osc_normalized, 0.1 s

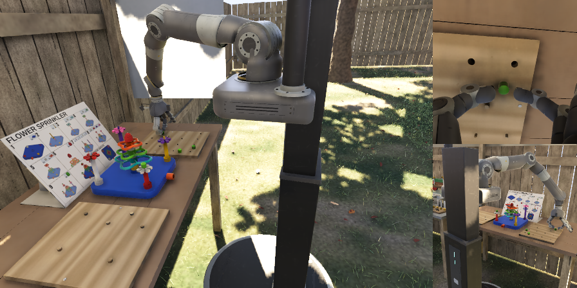R 646 -308 18, 0 -3 -100, 17 -98 3, 27, tips 0 -26 158, 30 121 160, 0 24 160, -30 124 157. Base. Camera -104 833 559, 32 -84 -43, -94 -33 -5

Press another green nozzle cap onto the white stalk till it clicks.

[0.001, 0.000, -0.014, 0.000, 0.000, 0.000, 0.75, 0.000, 0.000, 0.000, 0.000, 0.000, 0.000, 0.000, 0.000, 0.000, 0.000, 0.000, 0.000, 0.000, 0.000, 0.000]
